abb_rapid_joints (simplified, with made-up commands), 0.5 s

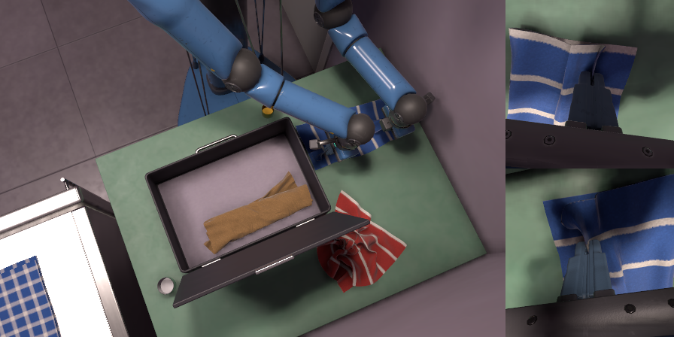R joints -46 30 52 -1 -91 -45, 424 134 24, -10 -12 -99, -100 -2 10, 3. L joints 13 3 92 -7 -99 -103, 421 325 23, -10 10 -99, 99 2 -10, 2. Torso joints 734. Base. Camera 674 -210 1339, -21 8 -97, 37 93 0
T_ROB_R: MoveAbsJ [-45.9,30.3,52.1,-1.0,-91.4,-45.4], v10, fine, tool0;
T_ROB_R: g_MoveTo 2.5;
T_ROB_L: MoveAbsJ [13.2,2.8,91.5,-7.3,-98.7,-103.2], v10, fine, tool0;
T_ROB_L: g_MoveTo 1.9;
Set_torso [733.6];
Set_base [0.0,0.0,0.0];

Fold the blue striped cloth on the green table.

T_ROB_R: MoveAbsJ [-45.5,31.0,51.6,-0.7,-91.7,-45.9], v20, fine, tool0;
T_ROB_R: g_MoveTo 0.0;
T_ROB_L: MoveAbsJ [12.5,5.4,89.5,-7.3,-99.3,-102.6], v40, fine, tool0;
T_ROB_L: g_MoveTo 0.0;
Set_base [-0.1,0.0,0.0];
